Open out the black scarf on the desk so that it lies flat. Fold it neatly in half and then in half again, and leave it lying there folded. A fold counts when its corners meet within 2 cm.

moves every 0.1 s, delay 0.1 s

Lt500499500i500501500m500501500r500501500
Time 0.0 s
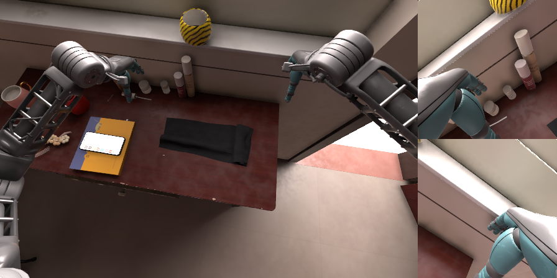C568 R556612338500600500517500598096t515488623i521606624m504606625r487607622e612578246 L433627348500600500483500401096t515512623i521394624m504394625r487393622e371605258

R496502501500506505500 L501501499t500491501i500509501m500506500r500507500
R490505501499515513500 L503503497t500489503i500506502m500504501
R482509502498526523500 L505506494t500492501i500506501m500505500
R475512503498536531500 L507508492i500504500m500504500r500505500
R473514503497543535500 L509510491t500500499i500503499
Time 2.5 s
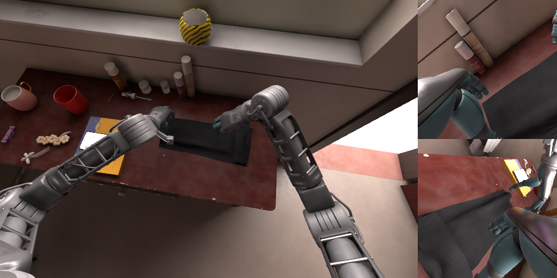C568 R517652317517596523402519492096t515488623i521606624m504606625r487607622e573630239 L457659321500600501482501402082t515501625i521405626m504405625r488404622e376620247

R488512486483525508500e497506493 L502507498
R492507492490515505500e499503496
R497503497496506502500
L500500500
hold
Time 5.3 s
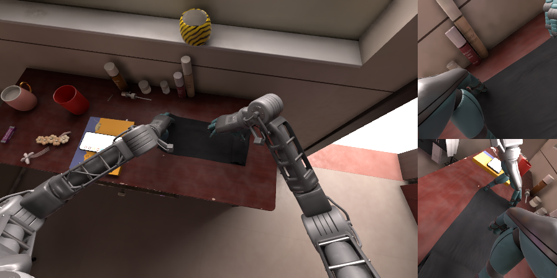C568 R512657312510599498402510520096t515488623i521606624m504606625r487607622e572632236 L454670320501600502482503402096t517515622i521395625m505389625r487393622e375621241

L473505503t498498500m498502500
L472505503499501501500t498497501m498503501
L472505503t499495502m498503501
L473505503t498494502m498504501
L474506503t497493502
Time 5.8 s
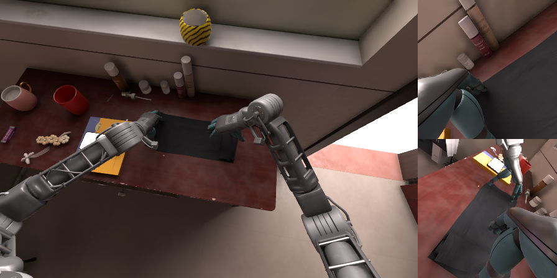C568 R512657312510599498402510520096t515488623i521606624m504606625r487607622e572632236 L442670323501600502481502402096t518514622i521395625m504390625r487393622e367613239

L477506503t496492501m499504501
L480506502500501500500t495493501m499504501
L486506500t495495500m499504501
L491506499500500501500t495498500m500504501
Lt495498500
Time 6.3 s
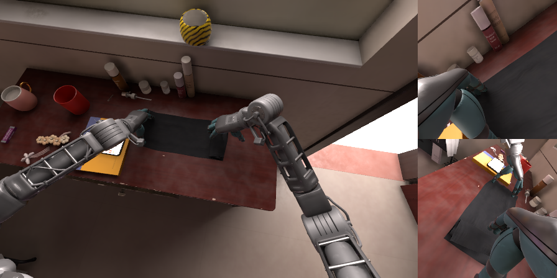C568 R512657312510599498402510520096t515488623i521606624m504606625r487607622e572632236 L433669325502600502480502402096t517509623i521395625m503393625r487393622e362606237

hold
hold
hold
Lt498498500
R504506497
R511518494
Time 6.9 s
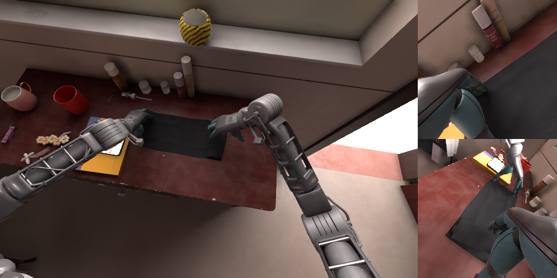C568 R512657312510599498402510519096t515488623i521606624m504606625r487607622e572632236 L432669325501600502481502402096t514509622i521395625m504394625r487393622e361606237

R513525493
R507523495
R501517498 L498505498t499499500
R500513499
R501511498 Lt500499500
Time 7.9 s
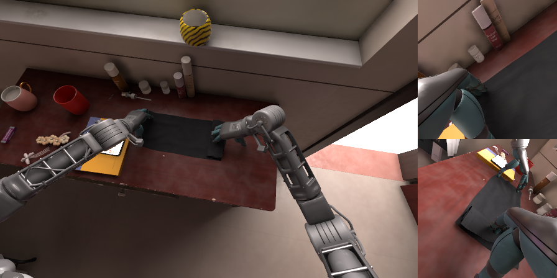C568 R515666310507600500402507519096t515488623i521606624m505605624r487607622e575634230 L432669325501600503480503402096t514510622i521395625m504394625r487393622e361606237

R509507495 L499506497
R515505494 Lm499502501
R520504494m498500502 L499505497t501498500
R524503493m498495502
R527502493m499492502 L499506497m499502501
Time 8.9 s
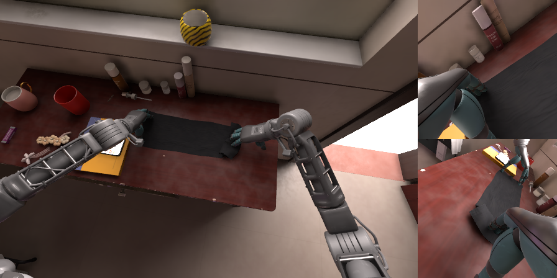C568 R535665306508600499402509519096t515488623i521606624m503608625r488607622e586633224 L432669325501600503480503402096t515509623i521395625m504394626r487393622e361606237

R533501492i501500500m501493501 Lt501498500
R532500493i500501500m501500500
R530500493499500499500m501502499 Lt502498501
R529500493m500503499
R528501494m500503499
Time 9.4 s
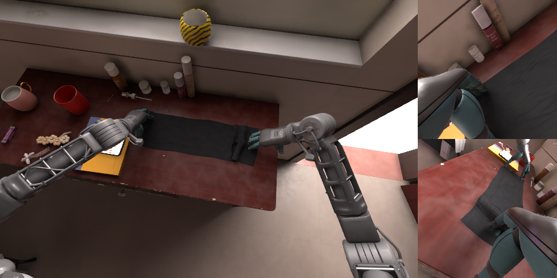C568 R551665302510599498402510519096t515488623i521605624m504603626r488607622e594630218 L432669325501600502480503402096t515509623i521395625m504394625r487393622e361606237

R527503494m500503500
R525503494m500502500
R523504494 Lt502499500
R520503495
R516502495 Lm500501500
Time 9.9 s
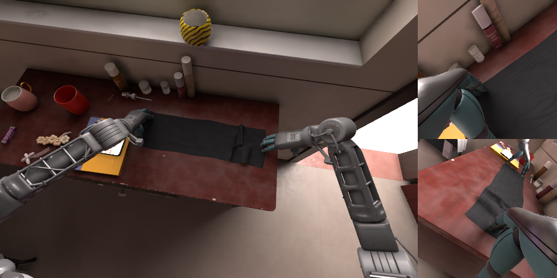C568 R564666300509600498402509520096t515488623i521606624m504609625r488607622e600627213 L432669325501600502480502402096t515509623i521395625m504394625r487393622e361606237

R513502496m500496501 Lt502499500
R511502496
R509503497m500495501
R507503497
R506503497m500495501
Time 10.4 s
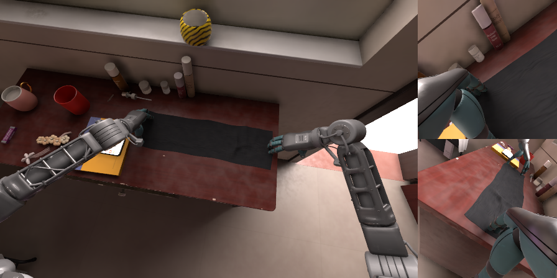C568 R569666299509600498402509519096t515488623i521606624m504608625r488607622e603626211 L432669325500600502480502402096t516509622i521395625m504393625r487393622e361606237

R505503497
Rm500495501 Lm499502501
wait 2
Rm500495502
hold
R500500498t500506501i500490501m500489501r500493500 L500503498500501500500t500488504i500507501m500508501r500507500
R497489497499501499500t500511501i500485501m500487500r500488500 L501491499499504500500t500480503i500512501m500512500r500512500
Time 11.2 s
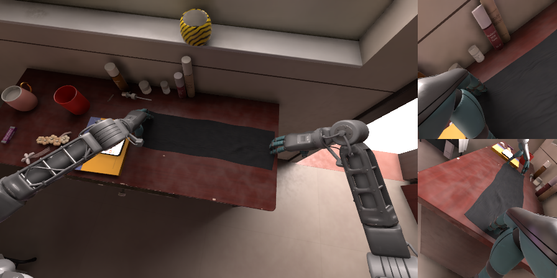C568 R571666298509600498402509519096t515488623i521606624m504607625r488607622e603625210 L432669325501600502480502402096t516509622i521395625m504394625r487393622e361606237

R492479494500501501500t500515501i500486501m500489500r500488500 L503480502499510500500t499482502m500512500r500512500
R485479490501503505500t500513500i500489500m500489500r500488500 L506477510500521500500t499491500i500506499m500511500r500512500
R481488487501503508500t500512500i500495500m500488500r500488500 L508482514500530500500t499496499i500507499m500512500r500512500
R487496490501502506500t500506500i500497500r500490500 L509488515500534500500t500500499i500509500m500511500r500510500
R495499495t500505500i500496500r500495500 L510490515500535500500t500499500i500503500m500505500r500505500
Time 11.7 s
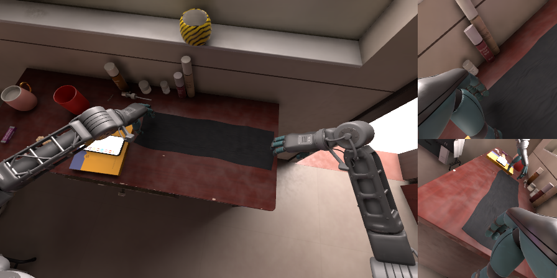C568 R565658294503600499403503523066t515506624i521586626m504588626r488589622e604626207 L434662328500600501454501411066t515491625i521410626m504411626r488411622e359599242

Rt500505500i500497500m500500499r500498500 L511491517500535500500t500499500i500504500m500503500r500503500
Rt500514499i500492499m500498499r500499500 L510491517500535500500t500493500m500502500r500501500
Rt500504500i500498500m500498500 L510491515500535500500t501479497i500511499m500506499
Rt500497500m500499501 L510491514500535500500t500496500i500502500m500502500
Ri500502500 L511491515500535500500t500506500i500499500m500499500
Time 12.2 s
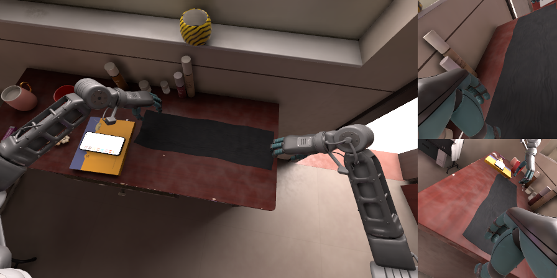C568 R564658293501600500403501523050t515517624i521580625m504583625r488583622e604626205 L438657336500600501414501448054t515486625i521417626m504418626r488417622e366601253

Ri500501500m500501500 L510491516500534500500
L509493513500530500500m500498500
L506495510500523500500
L503497505500513500500
hold
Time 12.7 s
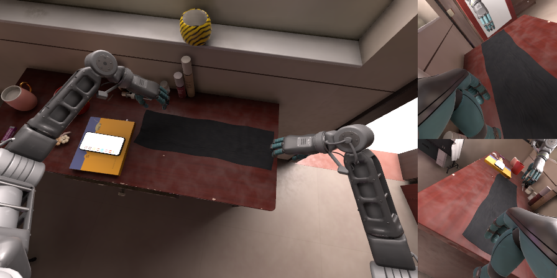C568 R564658293501600500403501523056t515511624i521582625m504583625r488583622e604626205 L443653343501600500400501507055t515488624i521418626m504418625r488417622e381605269

hold
hold
hold
R498500501t500502500i500499500m500499500r500499500 L501501500t500498500i500501500m500501500r500501500
R489501502t500505500i500495500m500495500r500495500 L506502498t500495500i500502500r500505500
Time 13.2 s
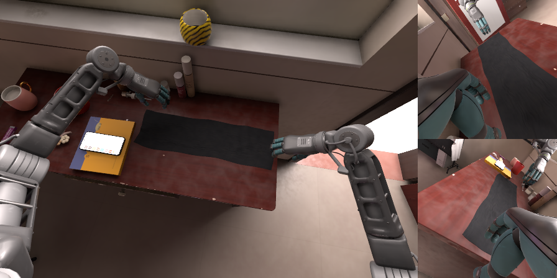C568 R564658293501600499403501523056t515511624i521582625m504583625r488583622e604626205 L444653344501600500401501511055t515488624i521418626m504418625r488417622e382604270

R477502503 L514503496500501500500t501484498i500508499m500504499
R462503505t500509500i500496500m500498500 L522504494500502501500t500495500i500503500m500502500
R451504507t500501500i500499500m500499500 L529505493500502501500t501485498i500509499m500506499
R443504508t500508499i500495499m500497499e473515519 L536506491501502500500t499506501i500499500m500502500
R440505508t500498500i501500500m500499500e469515520 L540507490501503500500
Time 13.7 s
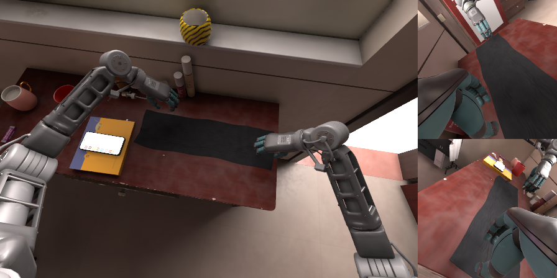C568 R547660296501600499403502523045t515518624i521577625m504578625r488578622e599629210 L454655341500600500401500513035t516475623i521426625m504423625r488422622e385606271

R439505508500499501500i500501500e468512521 L542508488500503500500m500499501
R440504509e468510521 L543507489500503500500t500504500
R441504509 L542507489500503500500
R440504508t500499500 L540508489500503501500
R441505507501499500500 L536509490
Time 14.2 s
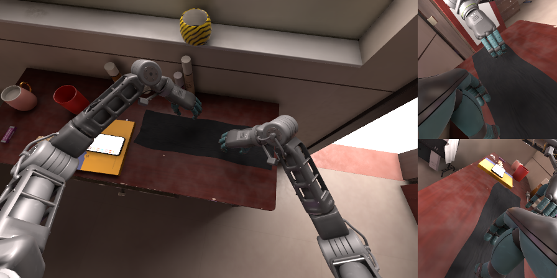C568 R515662300501600499403501522045t515517624i521577625m504577625r488578622e582635222 L476658335499600500402499519046t515484624i521423625m504422626r488422622e395611274

R444504508 L531511492500501500500
R451504507e477496520 L524513494
R459503506e484494519 L519514495
R470502504 L515512496
R479502503 L510509497
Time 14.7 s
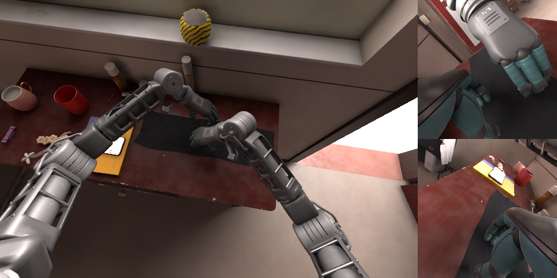C568 R491664304501600500402501521046t515517624i521577625m504577625r488578622e568635233 L489664331499600500402499520046t515484624i521423625m504423626r488422622e405614276

R488501501 L504505498501501500500
L501502500
hold
hold
hold
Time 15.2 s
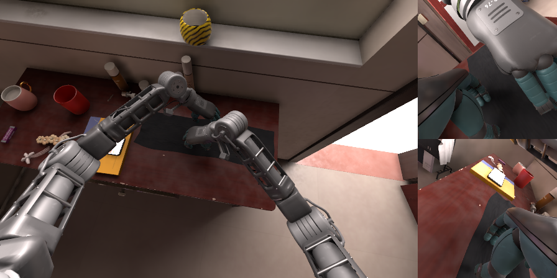C568 R486664305501600500402501521046t515517624i521577625m504577625r488578622e564635235 L491667331499600501402499521046t515484624i521423625m504423626r488422622e406615276

hold
R500501500 L500501500
R500504500500499501500 L501503499499500499500
R500507499 L501505498
R500507499 L501506499
R500507499 L500506500
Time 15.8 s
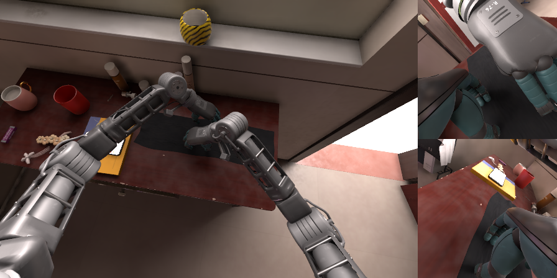C568 R486666305500600500402500521046t515517624i521577625m504577625r488578622e564635234 L492668330500600500402500521046t515484624i521423625m504423626r488422622e407616275

R500506500 L500506500
R500505500 L500505500
L500506499
R501506499 L499506499
hold
Rt499501500
Ri500502501
Lm500499501
R501505499t499505500i500496500m500496500r500495500 Lt500495500i500504500m500504500r500505500
R501504499499501498500i500495500 L499505499499500501500
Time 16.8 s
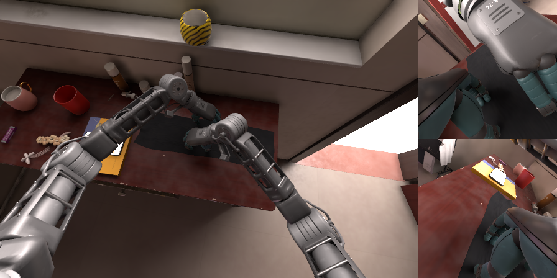C568 R485667305500600500402500521046t516516624i521576625m504577625r488578622e564635233 L492669330500600500402500521046t515484624i521423625m504423625r488422622e407616275

Rm500495500r500495500 L499504499i500504500m500504500r500505500
Rt500504500i500495500m500496500r500495500 Lt499495500i500504500m500504500r500505500
R502504498t500504500i500495500m500496500r500495500 Li500504500m500504500r500505500
Rt500504500i500495500m500495500r500495500 Lt500501500i500504500m500504500r500505500
Rt500504500i500495500m500496500r500495500 Li500504500m500504500r500505500
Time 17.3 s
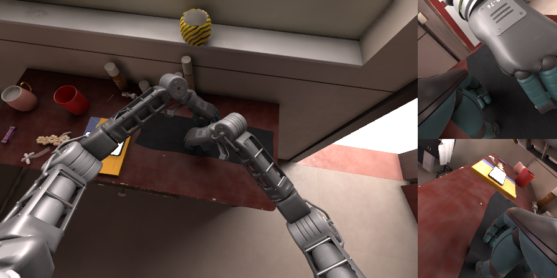C568 R485667305500600500402500521035t515521624i521572625m504571625r488570622e564635234 L492669331500600500402500521037t515480624i521428625m504429625r488430622e408616275

Rt500504500i500495500m500496500r500495500 Li500504500m500504500r500505500
Rt500504500i500494500m500495500r500495500 Li500504500m500504500r500505500
Rt500504500i500494500r500495500 Li500504500m500504500r500505500
Rt500505500i500494500m500495500r500495500 Li500504500m500504500r500506500
Rt500505500i500494500m500495500r500495500 Li500504500m500504500r500506500
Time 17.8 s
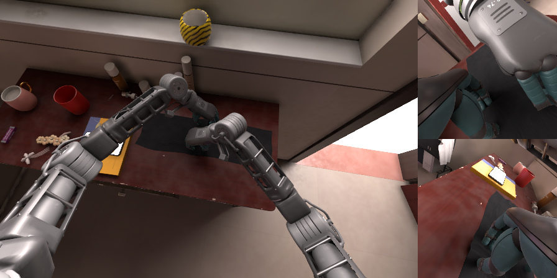C568 R485667305500600500402500521023t515527624i521565626m504564625r488563622e564635234 L492669331500600500402500521032t515481624i521433625m504435625r488437622e408616275

Rt500505500i500494500m500495500r500495500 Li500504500m500504500r500506500
Rt500505500i500494500m500495500r500495500 Li500504500m500504500r500506500
Rt500505500i500494500m500495500r500494500 Li500504500m500504500r500506500
Rt500505500i500494500m500495500r500494500 Li500504500m500504500r500506500
Rt500505500i500494500m500495500r500494500 Li500504500m500504500r500506500
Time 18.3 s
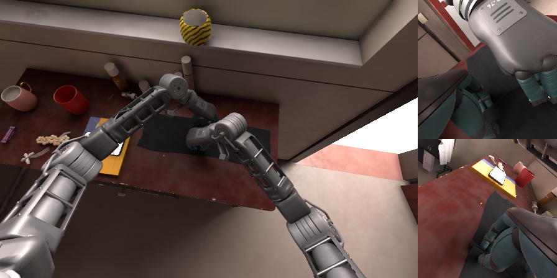C568 R485667305501600500402501521008t515534624i521557626m504557625r488555622e564635234 L492669331500600500402500521026t515481624i521439625m504441625r488447622e408616275

Rt500505500i500493499m500495500r500494500 L499505498i500504500m500504500
Rt500506500i500493499m500495500 Li500504500m500504500r500503499
Rt500504499i500494498m500495499 Li500504500m500504500
Rt501507498i500495498m500498499 Li500504500m500504500
Rt501513496i499493497m500497498 Li500504500m500504500
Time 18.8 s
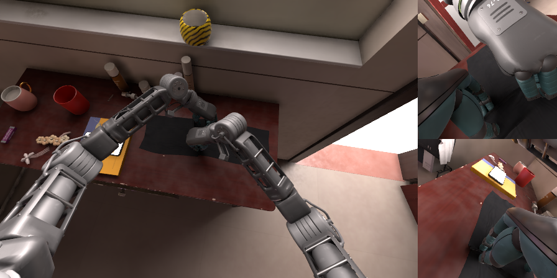C568 R485667305501600500402501521000t514536626i521552626m504551626r488547622e564635234 L492669331500600500402500521022t515482624i521444625m504446625r488453622e408616275

Rt502518495i499491497m500496498 Li500504500m500504500
Rt502519494m500495498 Li500504500m500504500
Li500504500
Ri498490496 Lt500494500i500501500m500499500
L497504498t500488499i500502499m499500500
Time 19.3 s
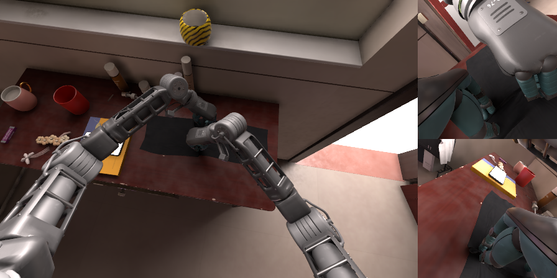C568 R485667305501600500402501521000t514537625i522551626m504551626r488547622e564635234 L492669331500600500402500521015t515482624i521451625m504452625r488453621e408616275

Lt501483498i500504498m500502499
Lt501482497i500505498m500505499
Lt501485497i500504498m501505499
hold
Lt501487497
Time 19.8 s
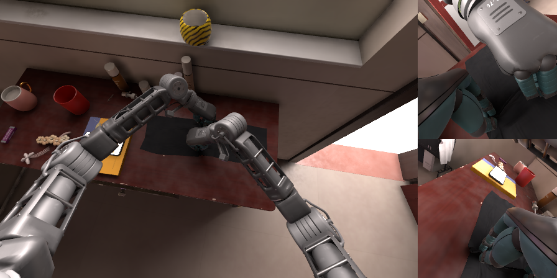C568 R485667305501600500402501521000t514537625i522551626m504551626r488547622e564635234 L492669331499600500402499521001t516471624i521456623m504454625r488453621e407616275

Li499504498
Lt500486497
hold
R499500499500499500500 L503499497
R497493499 L506492496
R492482501 L502481498500500500500
R488470503500500501500 L493470502t501486496
R482461505 L484461505
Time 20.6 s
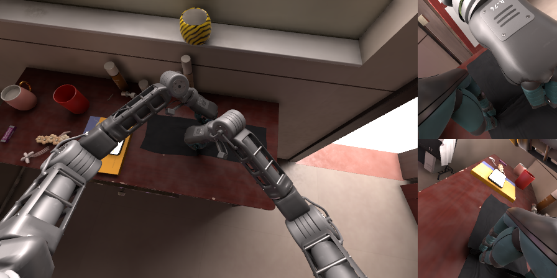C568 R483662305501600499402501520000t514537625i522551626m504551626r488547622e563634236 L493664330499600500402499521000t515470624i521456623m505455624r487453621e407615276

R480458505 L480458504
R486471503 L485471502
R494488501
hold
hold
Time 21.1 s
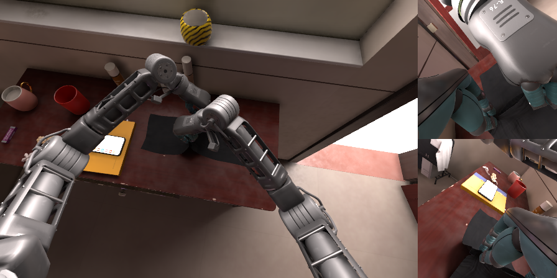C568 R477648306500600500402501520000t514537625i522551626m504551626r488547622e558630242 L486650331499600500402499520000t515470624i521456623m505455624r487453621e402611277

hold
hold
hold
R500501500 L500500500
R500501501
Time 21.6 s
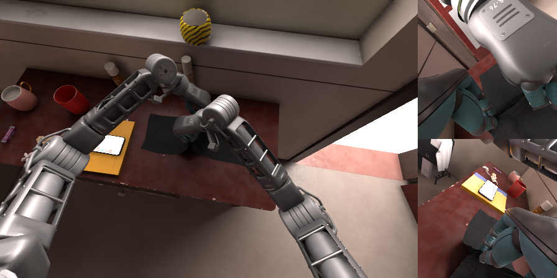C568 R477648306500600499402501520000t514537625i522551626m504551626r488547622e558630243 L487650331499600500402499521000t515470624i521456623m505455624r487453621e402611277

L499500501
hold
hold
R493477502501501500500 L492478502
R485453504 L484455504501500500500
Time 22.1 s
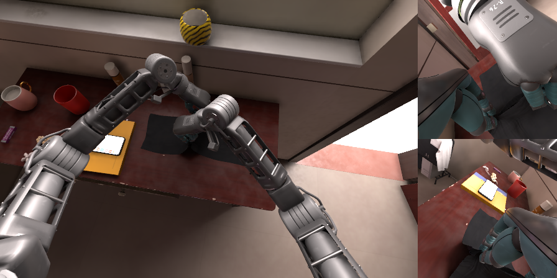C568 R477648307501600499402501521000t514537625i522551626m504551626r488547622e558630243 L486650331499600499402499521000t515470624i521456623m505455624r487453621e402611277

R481441505e488476528 L481442506
R484443504e495470531 L484444504
R490445502e503464532 L490445501
R494446501e506461531 L494446500
R496448502e505462527 L495448501500501500500
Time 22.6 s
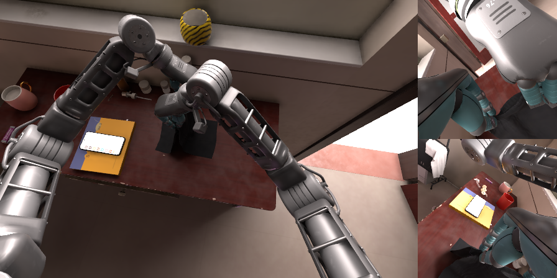C568 R470622308501600501402500521000t514537625i522551626m504551626r488547622e554617256 L479624333500600500402499520000t515470624i521456623m505455624r487453621e397602281

R497452501500500501500e504465522 L496452501
R499461500e506469517 L499461500
R502473499e505478511 L503473499
R507491499 L508491498
R510506498 L511507497
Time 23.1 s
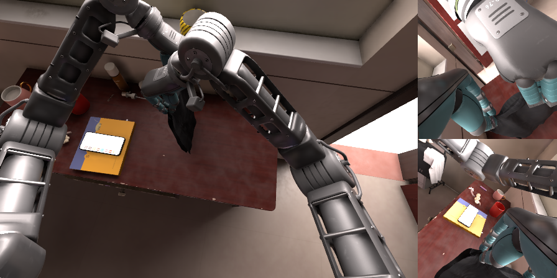C568 R469599308500600501402500521000t514537625i522551626m504551626r488547622e557600267 L479601334500600500402500521000t515470624i521456623m505455624r487453621e399593286

R512518497 L512518497
R510521497 L510521498
R501522500 L501521500
R492522502 L492521502
R492522501 L491522502
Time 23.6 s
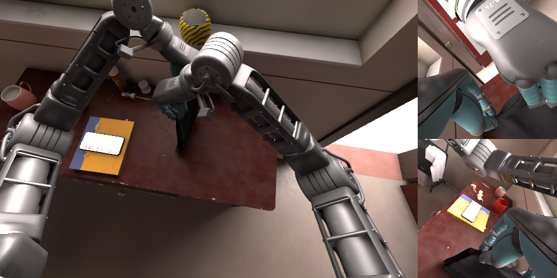C568 R472608308500600501402500521000t514537625i522551626m504551626r488547622e562605264 L482610333500600500402500521000t515470624i521456623m505455624r487453621e400596285

R500521500 L499522501
R513522498 L513522497
R524522495 L524522495
R532524493 L533524493e515508502
R538526492 L538527493
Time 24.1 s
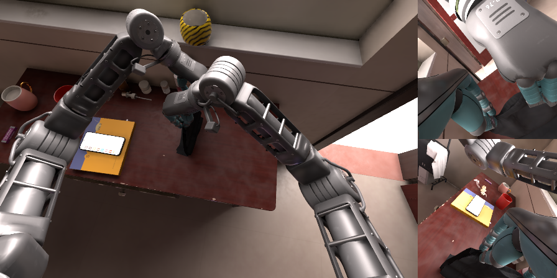C568 R477620306500600501402500521000t514537625i522551626m504551626r488547622e566611259 L487622332500600500402500521000t515470624i521456623m505455624r487453621e401601283

R541531492e529523471 L541531492
R543536491e529523467 L543535492
R542539490 L542538491
R542539491 L541539491500499499500
R541539492499500499500 L541539492
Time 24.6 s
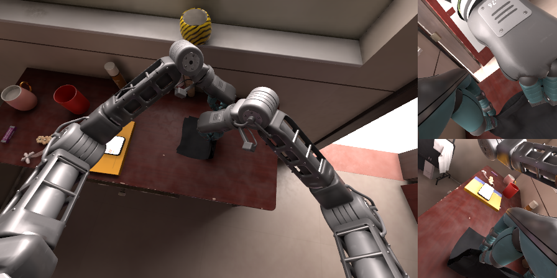C568 R499637302500600501402499521000t514537625i522551626m504551626r488547622e582621244 L508639327499600500402499521000t515470624i521456623m505455624r487453621e414607284

R539538492 L539538493
R536536493 L536536493
R533534493 L532533494
R527530494 L527530494
R521526496 L521526495500500500500
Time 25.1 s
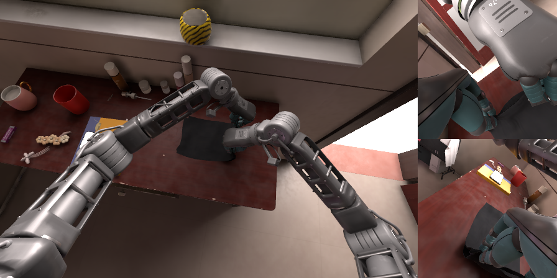C568 R517656298500600500402500521000t514537625i522551626m504551626r488547622e595624228 L527658323500600500402500521000t515470624i521456623m505455624r487453621e429613282

R514520498 L514520497
R509515498 L509514499
R504508499 L504508500
hold
hold
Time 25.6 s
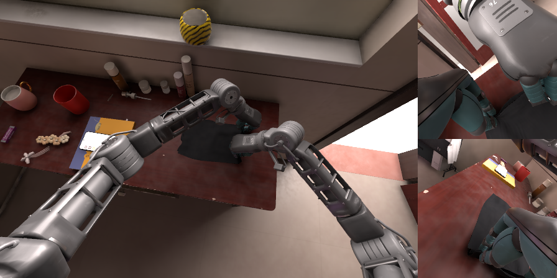C568 R523664297500600500402500521000t514537625i522551626m504551626r488547622e599625222 L532666322500600500402500521000t515470624i521456623m505456624r487453621e436615280

hold
hold
hold
L501500499
R500499500
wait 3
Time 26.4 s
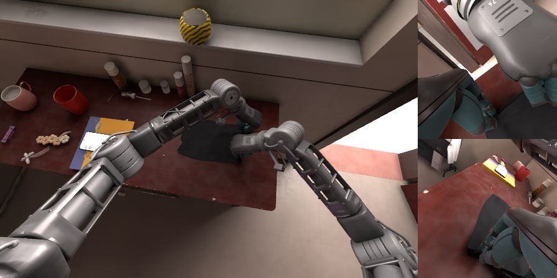C568 R523664297500600500402500521000t514537625i522551626m504551626r488547622e599625222 L533666322500600500402500521000t515470624i521456623m505456624r487453621e436615280

R495494501 L495492502
R489487502500500501500 L488484504
R480477504 L479475506
R473470506 L473470507
R468466507 L468466507
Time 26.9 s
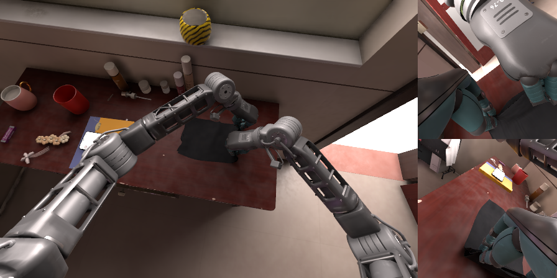C568 R518657298499600500402499521000t514537625i522551626m504551626r488547622e597625225 L527659323500600500402500521000t515470624i521456623m505455624r487453621e432614281

R465464508 L464465507e470489506
R462462508 L462463507e469486506
R460461508 L461462508
R460461509 L460461509
R460462509 L460462508
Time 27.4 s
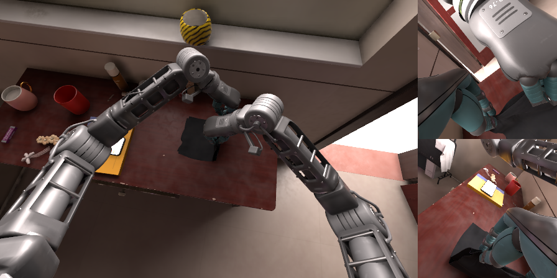C568 R499638302500600500402500521000t514537625i522551626m504551626r488547622e585623240 L508640328500600501402500521000t515470624i521456623m505455624r487453621e416609283

R460463508 L460463508
R460463508 L460464508
R463465508 L463466508
R467467507 L467467507
R472469506 L472469505
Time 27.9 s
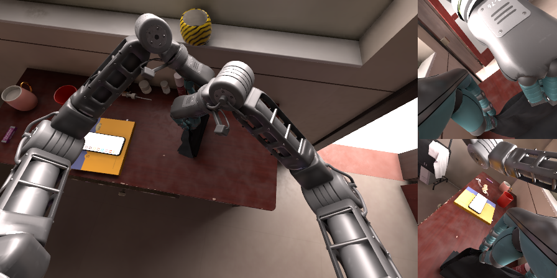C568 R478619306500600500402500521000t514537625i522551626m504551626r488547622e568614257 L488621332500600500402500520000t515470624i521456623m505455624r487453621e403602284

R477469505 L476470504
R483470503 L483470504
R489471502 L489471503
R495473501 L495473501
R500477500 L500478499
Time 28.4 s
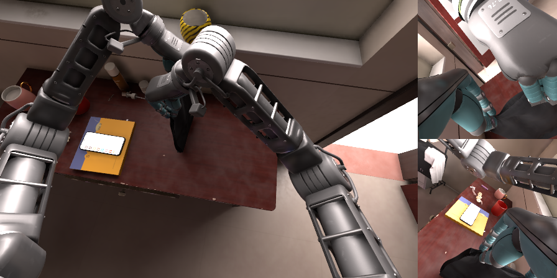C568 R469603308500600500402500521000t514537625i522551626m504551626r488547622e558604265 L478605334500600500402500520000t515470624i521456623m505455624r487453621e398595285

R506491499 L507492499
R511507498 L511507498
R513518497 L512517497
R510521497 L510520497
R500521500 L501522500
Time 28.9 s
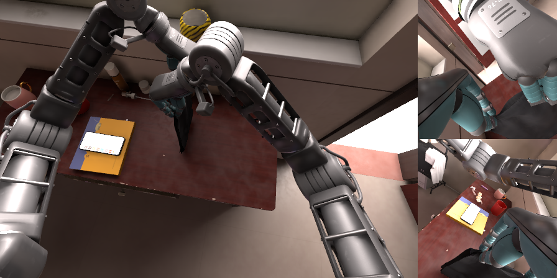C568 R473604307500600500402500521000t514537625i522551626m504551626r488547622e559604265 L482606333500600500402500520000t515470624i521456623m505455624r487453621e401594286

R492521502 L493522502e491506494
R492521502 L492522502
R499522500 L499521500
R513522497 L513521497
R524523495 L524522495
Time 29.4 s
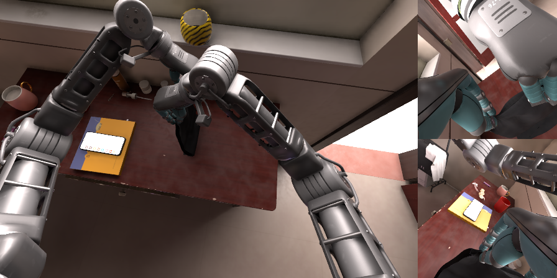C568 R472614307500600500402500521000t514537625i522551626m504551626r488547622e561609262 L481617333500600500402500520000t515470624i521456623m505455624r487453621e398598284

R533524493e526519480 L533524494
R538527492 L537527493
R541531492 L541531491
R543535491 L543535491
R543538491 L543537491
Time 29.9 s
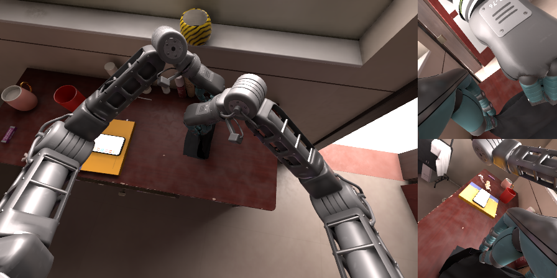C568 R488627304500600500402499521000t514537625i522551626m504551626r488547622e575618251 L497629330500600500402500521000t515470624i521456623m505455624r487453621e408604284

R542540491 L541539492
R540540492 L540539492
R538538492 L539538492
R536536493 L536536492
R532534493 L532534493
